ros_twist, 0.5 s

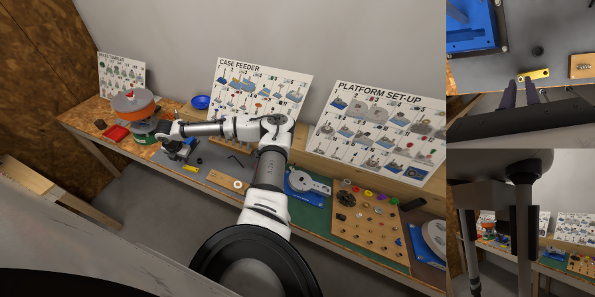R 583 365 69, 18 1 -98, 6 -100 0, 19. Base. Camera 242 29 676, 60 24 -77, 37 -93 0

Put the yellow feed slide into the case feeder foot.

twist: {linear: {x: 0.001, y: 0.004, z: -0.062}, angular: {x: -0.01, y: 0.02, z: 0.00}}
gripper: {position: 0.019}
cmd_vel: {linear: {x: 0.000, y: 0.000}, angular: {z: 0.000}}
